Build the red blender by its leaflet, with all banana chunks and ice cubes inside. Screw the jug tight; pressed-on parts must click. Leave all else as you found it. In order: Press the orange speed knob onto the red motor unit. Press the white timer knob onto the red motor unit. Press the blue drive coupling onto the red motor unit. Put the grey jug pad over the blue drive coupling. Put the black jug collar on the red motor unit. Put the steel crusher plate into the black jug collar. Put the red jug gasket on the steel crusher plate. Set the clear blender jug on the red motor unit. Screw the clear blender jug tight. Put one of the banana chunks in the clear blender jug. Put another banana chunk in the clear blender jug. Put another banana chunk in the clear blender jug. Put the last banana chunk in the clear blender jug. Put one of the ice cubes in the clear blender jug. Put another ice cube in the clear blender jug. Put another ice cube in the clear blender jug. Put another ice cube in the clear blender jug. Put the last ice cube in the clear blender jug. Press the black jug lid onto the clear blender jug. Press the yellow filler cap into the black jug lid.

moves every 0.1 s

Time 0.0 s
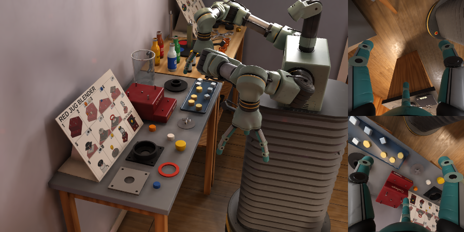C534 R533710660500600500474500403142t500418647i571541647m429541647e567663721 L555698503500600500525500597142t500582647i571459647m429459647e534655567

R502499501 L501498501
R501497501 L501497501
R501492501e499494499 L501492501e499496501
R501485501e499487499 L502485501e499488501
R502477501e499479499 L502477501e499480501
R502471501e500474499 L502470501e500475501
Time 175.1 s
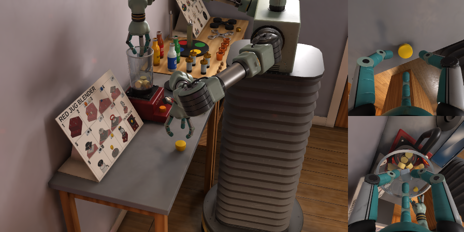C534 R462692667500600499597500475030t500475647i520510646m480510646e523630704 L507748591500600500523500597064t500540646i535480647m466480646e518667525

Ri503503500m496503500
Ri502503500m497503500
hold
R503499502
R504499502
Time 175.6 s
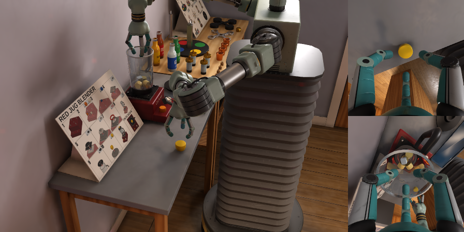C534 R462692667500600499597500475039t500472647i524513646m476513646e523630704 L507748591500600500523500597064t500540646i535480647m466480646e518667525

hold
hold
hold
R503483502t500497499i503502500m497502500
R507470506500499500500
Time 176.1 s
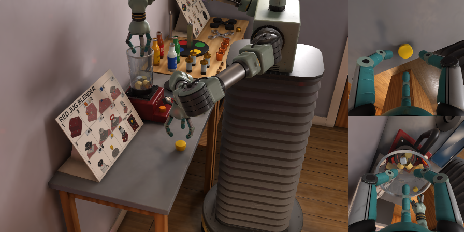C534 R462690667500600499597500475042t500471646i525514646m475514646e523629705 L507748591500600500523500597064t500540646i535480647m466480646e518667525

R519465517500496500500
R534474531500492500500t500499500
R546491541500490500500
R551505545500489500500
R553517544500489500500
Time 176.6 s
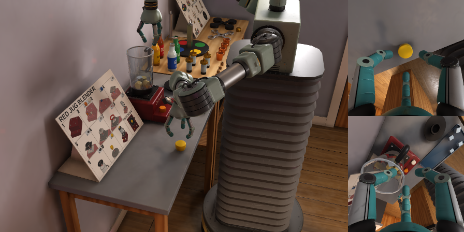C534 R477683681499600500599501486046t500469646i527515646m473515646e531621723 L507748591500600500523500597064t500540646i535480647m466480646e518667525

R552523541500490499500
R553526538500491499500
R553527537500491499500
R554528536500492499500
R554529536500492500500
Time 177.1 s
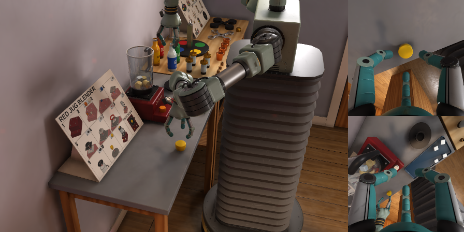C534 R499695697500600500600500500046t500469646i527515646m473515646e544625748 L507748591500600500523500597064t500540646i535480647m466480646e519667525

R554530534500493499500
R554531532500493500500
R554532530500493499500
R554534529501493500500
R554535527500493500500
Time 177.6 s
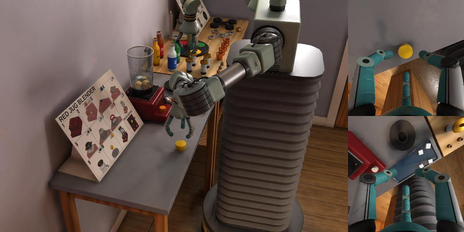C534 R521709710499600500599501510046t500469646i527515646m473515646e559633765 L507748591500600500523500597064t500540646i535480647m466480646e518667525

R554537525500494500500
R553539523500494499500
R552542521500494499500
R549545518500495499500
R546548515500495500500e528528513
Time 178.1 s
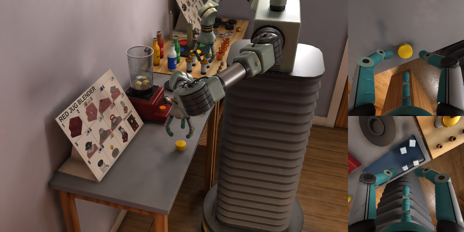C534 R543727719500600500598500518046t500469646i527515646m473515646e576644776 L507748591500600500523500597064t500540646i535480647m466480646e518667525

R539551512501496500500
R532551509501496500500
R522545506
R513537503
R506526501
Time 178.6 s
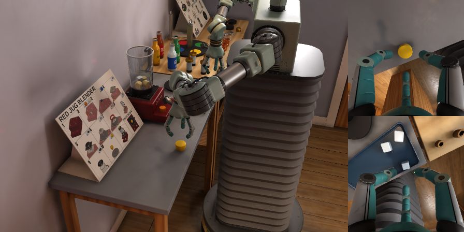C534 R553746722500600501597499523046t500469646i527515646m473515646e582656778 L507748591500600500523500597064t500540646i535480647m466480646e518667525

R503518500
R501509499
hold
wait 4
R500499499
R499499498
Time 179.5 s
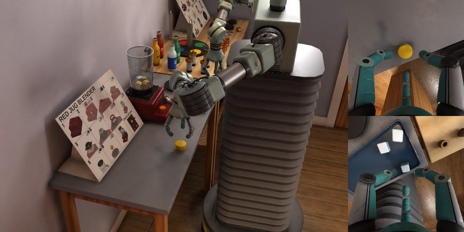C534 R553750722500600501597500523046t500469646i527515646m473515646e581659778 L507748591500600500523500597064t500540646i535480647m466480646e518667525

hold
hold
hold
R501508500
R501518500499500500500
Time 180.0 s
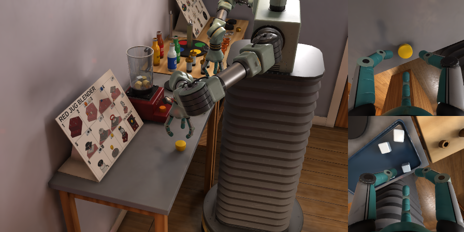C534 R553751722500600501597500522046t500469646i527515646m473515646e580659778 L507748591500600500523500597064t500540646i535480647m466480646e518667525

R501527499e493515496
R501530499e492517495
R501526499500500501500e492515495
R501521500e494512496
R501511500e497508497
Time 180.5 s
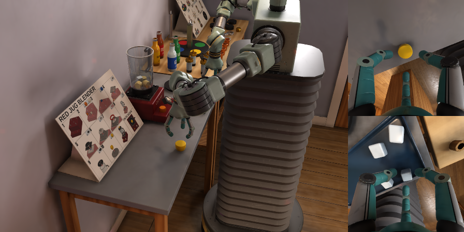C534 R553762722500600500597500522046t500469646i527515646m473515646e578666776 L507748591500600500523500597064t500540646i535480647m466480646e518667525

Re498502499
R501500499
Rt500503500i497499500m503498500
Rt500511500i491495500m510494500
Rt500511500i491495500
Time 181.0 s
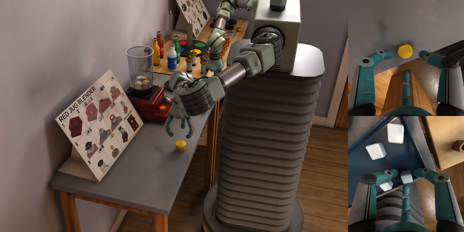C534 R553763722500600500597500522039t500473646i524514646m476514647e577666776 L507748591500600500523500597064t500540646i535480647m466480646e518667525

Rt500511500i490494500m510494500
Rt500503500i498498500m502499500
Rt500503498i495497497m506497497
Rt500507496i490494494m511494494
Rt500510495i487493493m513492493
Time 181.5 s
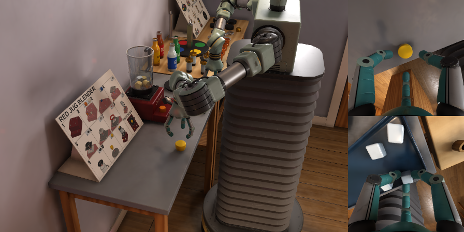C534 R553763722500600500597500522025t500479646i517510646m483510646e577666776 L507748591500600500523500597064t500540646i535480647m466480646e518667525

Ri489493494m511493494
Ri491493495
Rm509492495
Ri492492496
hold
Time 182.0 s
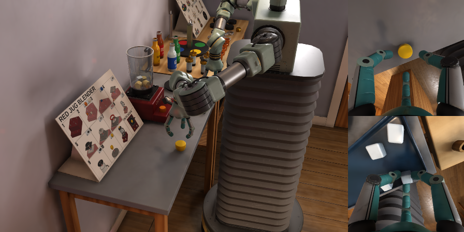C534 R553763722500600500597500522021t500480646i516511645m486508645e577667776 L507748591500600500523500597064t500540646i535480647m466480646e518667525

Rt500511495i491490495
R501497500i491489494m502499499
R501484500t500508497i495490497m498502502
R499468500
R494450498i495489496
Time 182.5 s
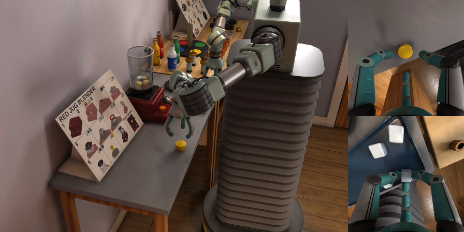C534 R553759722500600500597500522020t500480646i517511646m487506644e578664776 L507748591500600500523500597064t500540646i535480647m466480646e518667525

R488439496i494490496m504498498
R478435492m505498497
R471435490t500509496i492489495m506497496e483460494 Le499500501
R463439487t500510496i490488494e475461489
R458442484e470461485
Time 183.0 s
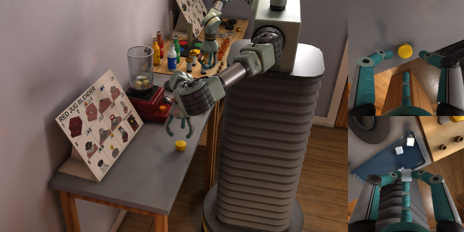C534 R543734719499600500597501522018t500480646i518510646m490505643e576649776 L507748591500600500523500597064t500540646i535480647m466480646e518667525

R455445481i490488493
R453447479t500511495
R452450477
R450453475
R450455473
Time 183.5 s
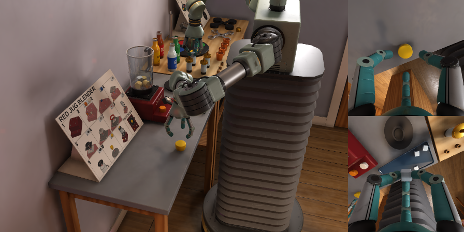C534 R523712710500600500597500522018t500480646i518510646m490505643e561635767 L507748591500600500523500597064t500540646i535480647m466480646e518667525

R449456472m502498499
R449458470
R449459469
R449461467
R449462466
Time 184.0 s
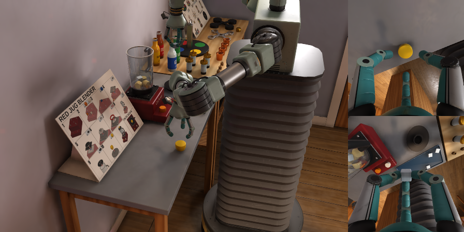C534 R501695698500600500597500522018t500480646i517510646m490505643e546625750 L507748591500600500523500597064t500540646i535480647m466480646e518667525

R449463464
R449465463
R449467461
R449471460
R449479458m502499499
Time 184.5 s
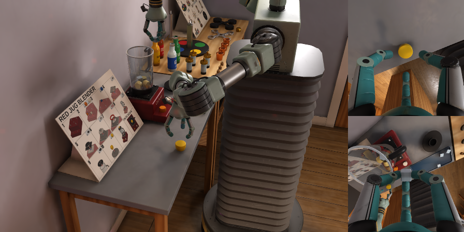C534 R478681681500600500597500522018t500480646i517510646m490505643e533618726 L507748591500600500523500597064t500540646i535480647m466480646e518667525

R451489458
R461508465
R473526475
R486535487
R495533496t500509496i491491495m501499500
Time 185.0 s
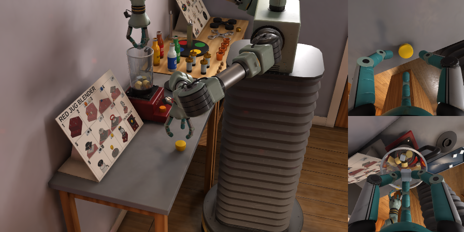C534 R462685667501600500597499523018t500480646i517510646m490505643e524625703 L507748591500600500523500597064t500540646i535480647m466480646e518667525

R500522501t500503499i497496499
R502513501t500499500i501500500m499500500
Rt500498500i502501500m498501500
Rt500497500i503501500m497502500
Rt500496500i503501500m496503500
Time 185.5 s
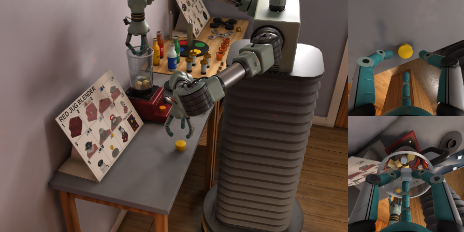C534 R462691667500600500597500522023t500478646i520512646m488506643e523629703 L507748591500600500523500597064t500540646i535480647m466480646e518667525

Rt500495500i505502500m492505502
Ri503502500m491506502
Ri502501500m492505502
Rt500499500m495503502
R503499502i501500500m497502501
